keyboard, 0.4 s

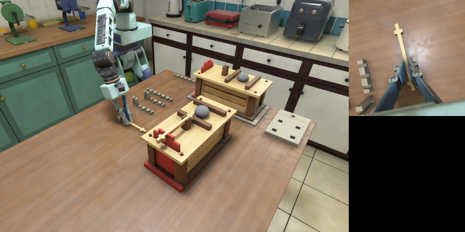R -211 601 776, 25 95 -19, -60 0 -80, 10. Base. Camera 625, 0 60 80, 100 0 0

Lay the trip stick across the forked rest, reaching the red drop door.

> r3 x10
